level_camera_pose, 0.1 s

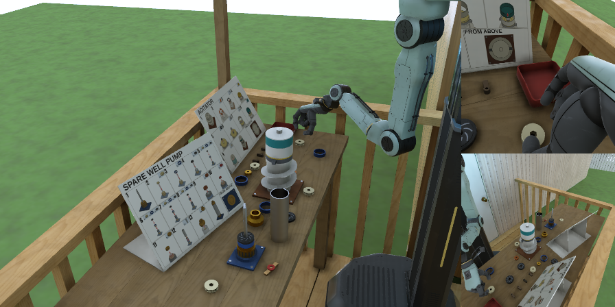R 273 929 1789, -35 92 -18, -43 1 90, 33, tips 21 21 133, 21 93 135, 8 53 89, -14 49 80. Base. Camera 994, -2 50 87, 100 4 0
R568732697465592482457501590033t500500500i500500500m500500500r500500500 B500500500

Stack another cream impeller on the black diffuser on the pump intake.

R568739698465592483458500591033t500500501r500500499
